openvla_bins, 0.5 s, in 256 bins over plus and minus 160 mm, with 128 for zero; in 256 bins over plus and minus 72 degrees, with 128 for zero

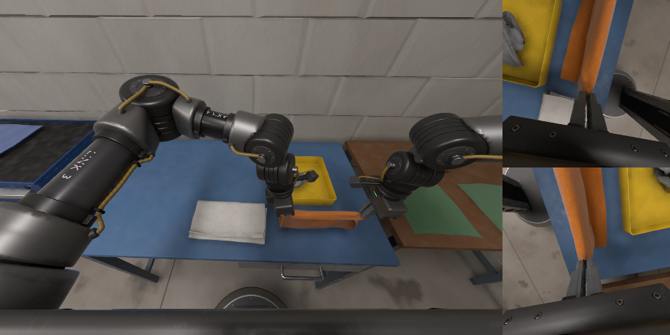R 355 141 523, 0 67 75, 3 -75 67, 5. L 111 135 529, 26 65 71, -1 74 -67, 5. Base. Head 0 48. Camera 1515, 0 -67 -74

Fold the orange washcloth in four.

127 191 137 128 128 128 9 127 190 138 128 128 128 16 128 128 128 128 128
